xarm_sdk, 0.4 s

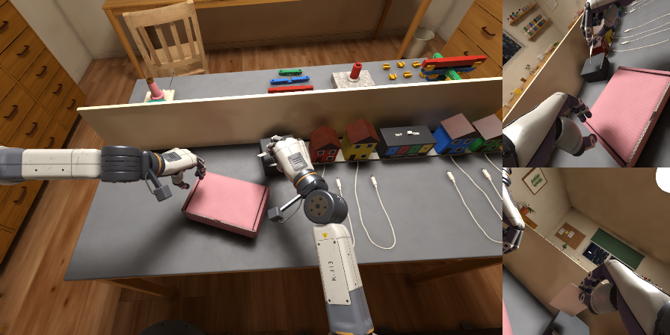R 714 -245 189, 56 49 -67, 49 45 75, 0, tips 15 42 123, 24 52 125, 7 52 125, -10 42 56, -22 41 51. L 596 -44 134, 4 0 -100, -91 42 -3, 30, tips 15 -24 124, 24 -70 125, 6 -69 125, -10 -40 66, -22 -39 60. Base. Camera 335 -335 696, 51 21 -83, 30 -95 -5
right.set_servo_cartesian([713.8, -245.4, 188.7, 131.8, 0.6, 131.4])
right.set_gripper_position(0)
right.move_thumb(15.4, 41.5, 123.4)
right.move_index(24.3, 51.8, 125.1)
right.move_middle(6.7, 52.2, 125.0)
right.move_ring(-9.7, 42.0, 56.3)
right.move_little(-21.7, 41.4, 51.3)
left.set_servo_cartesian([595.9, -43.9, 134.0, -178.1, 1.0, -115.0])
left.set_gripper_position(267)
left.move_thumb(14.7, -24.4, 124.2)
left.move_index(23.8, -69.7, 125.1)
left.move_middle(6.3, -69.4, 125.0)
left.move_ring(-10.0, -40.4, 66.4)
left.move_little(-21.7, -38.6, 59.6)
base.move(0.0, 0.0, 0.0)

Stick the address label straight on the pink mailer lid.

right.set_servo_cartesian([645.8, -191.1, 195.3, 133.1, 0.1, 153.9])
right.move_thumb(16.9, 55.2, 118.0)
right.move_index(21.8, 43.5, 121.7)
right.move_middle(5.7, 44.8, 120.9)
right.move_ring(-9.8, 41.8, 56.4)
right.move_little(-21.2, 41.0, 51.6)
left.set_servo_cartesian([595.9, -43.9, 134.1, -178.1, 1.0, -115.0])
left.set_gripper_position(268)
left.move_thumb(14.9, -24.7, 124.2)
left.move_index(23.8, -69.5, 125.0)
left.move_ring(-10.0, -40.1, 66.1)
left.move_little(-21.5, -38.6, 59.6)
